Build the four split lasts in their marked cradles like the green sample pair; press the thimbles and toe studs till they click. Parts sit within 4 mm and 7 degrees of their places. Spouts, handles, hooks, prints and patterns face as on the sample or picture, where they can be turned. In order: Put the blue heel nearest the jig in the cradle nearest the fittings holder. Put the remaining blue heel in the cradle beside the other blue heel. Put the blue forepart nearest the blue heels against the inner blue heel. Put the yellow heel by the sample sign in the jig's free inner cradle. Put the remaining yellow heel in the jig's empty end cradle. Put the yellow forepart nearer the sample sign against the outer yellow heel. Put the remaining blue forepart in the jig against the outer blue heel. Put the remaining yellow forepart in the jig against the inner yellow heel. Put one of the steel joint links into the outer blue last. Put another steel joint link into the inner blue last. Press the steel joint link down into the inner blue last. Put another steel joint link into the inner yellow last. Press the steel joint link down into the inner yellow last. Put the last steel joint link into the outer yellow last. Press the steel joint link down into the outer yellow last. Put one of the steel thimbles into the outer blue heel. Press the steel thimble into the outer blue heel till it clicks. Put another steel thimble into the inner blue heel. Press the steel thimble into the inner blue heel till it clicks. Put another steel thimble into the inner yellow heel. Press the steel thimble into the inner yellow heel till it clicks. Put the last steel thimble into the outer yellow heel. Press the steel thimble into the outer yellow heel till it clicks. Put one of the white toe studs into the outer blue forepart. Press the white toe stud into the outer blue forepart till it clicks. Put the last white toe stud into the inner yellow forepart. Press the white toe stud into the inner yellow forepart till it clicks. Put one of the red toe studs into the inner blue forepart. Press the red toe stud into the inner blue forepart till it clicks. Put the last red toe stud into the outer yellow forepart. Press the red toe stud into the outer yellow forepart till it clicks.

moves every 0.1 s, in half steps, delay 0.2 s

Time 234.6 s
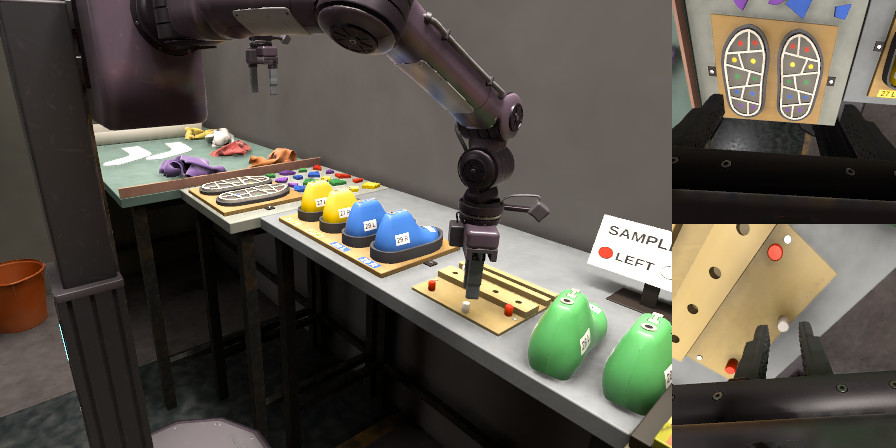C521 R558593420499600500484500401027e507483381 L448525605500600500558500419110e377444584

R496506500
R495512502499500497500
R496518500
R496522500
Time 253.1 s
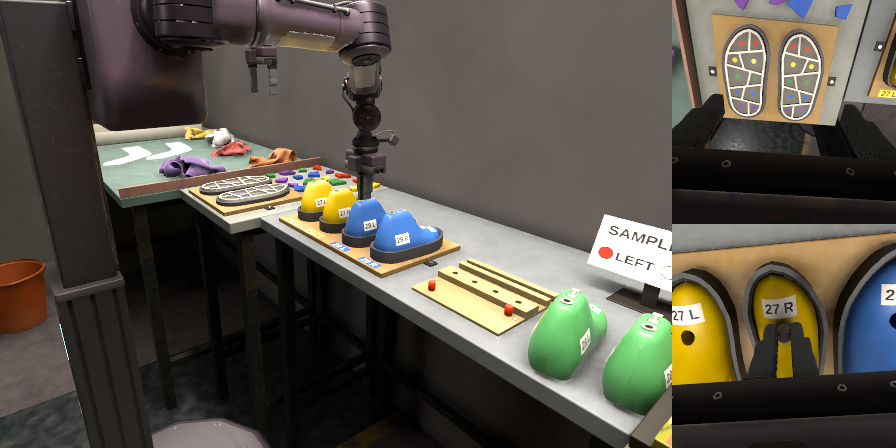C521 R520588533500600500559500419012e512489466 L447525606500600500558500419110e377444584

hold
R498494495
R498484495
R500482496502500496500
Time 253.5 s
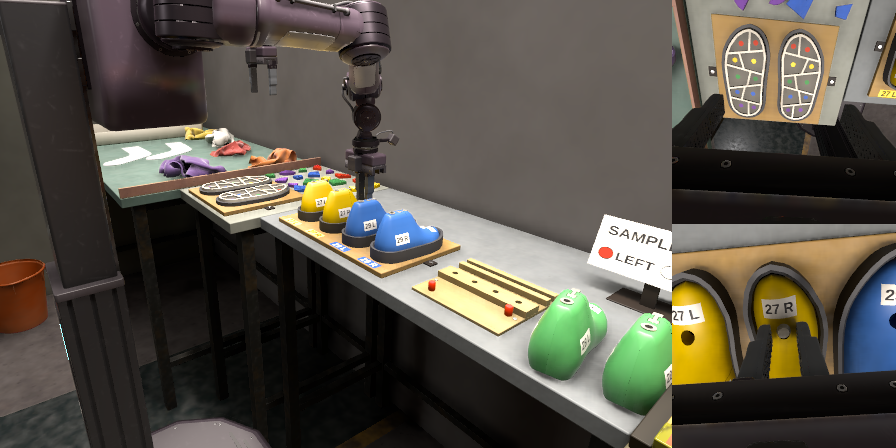C521 R520588533500600500559500419023e512489466 L447525606500600500558500419110e377444584

R502488494505500493500
R506494492508500491500
R508496491510500487500
R509496489511500485500
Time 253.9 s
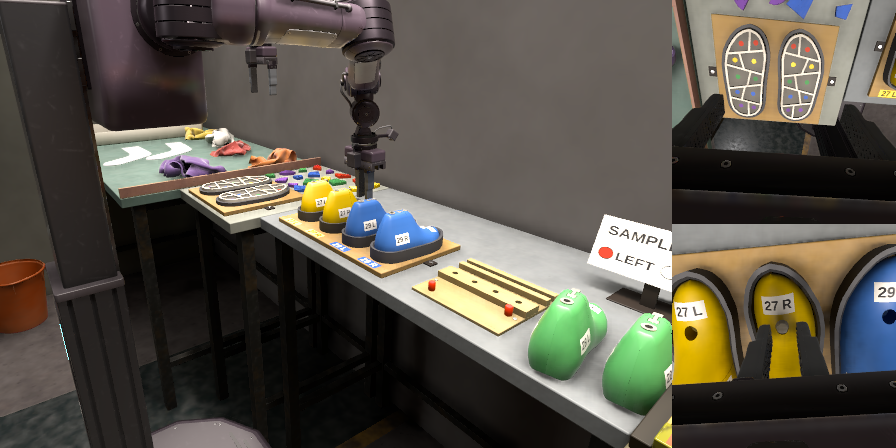C521 R520585533503600502559500419023e513487464 L447525606500600500558500418110e377444584

R509498489511500485500
R508500491510500487500
R505506493506500492500e502498494
R502512494504500495500
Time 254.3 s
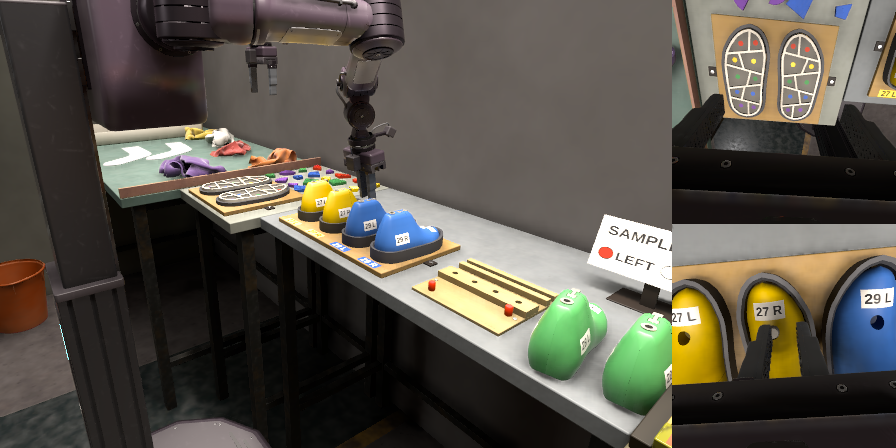C521 R522585531514599510559500419023e517486457 L447525606500600500558500418110e377444584

R500520496
R500524496
R499522497
R499518497
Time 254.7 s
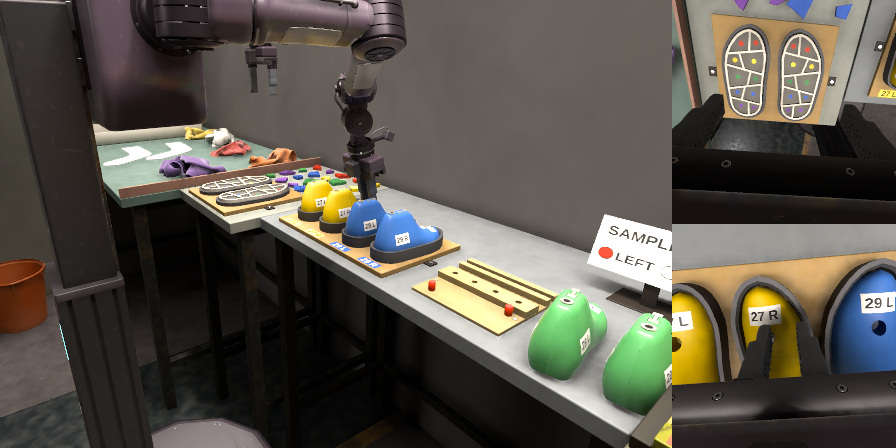C521 R523589531517598512558500419023e517486456 L447525606500600500558500419110e377445584

R498524495
R498526495
hold
R498526495
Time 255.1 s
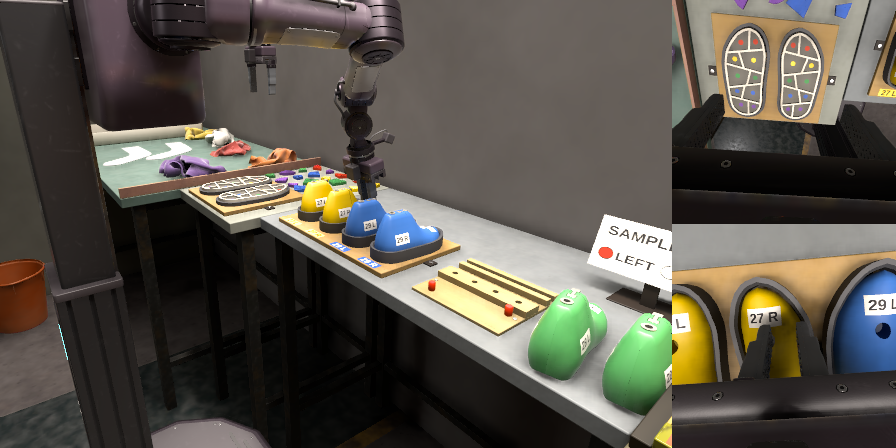C521 R523590531517598514558501419022e517488456 L447525605500600500558500418110e377444584

hold
hold
R498514495
R499500493
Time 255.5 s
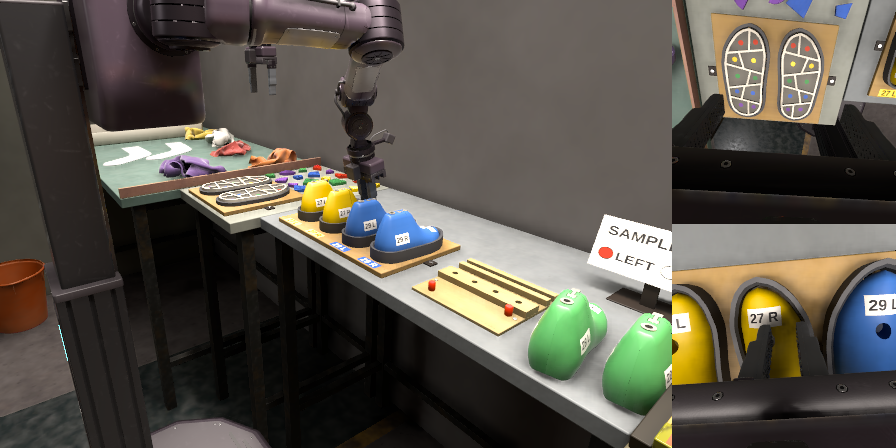C521 R523590531517598514559501419022e517488456 L447525605500600500558500418110e377444584

R502482486
R509466473498500499500
R519454449497500501500
R527454427497500503504
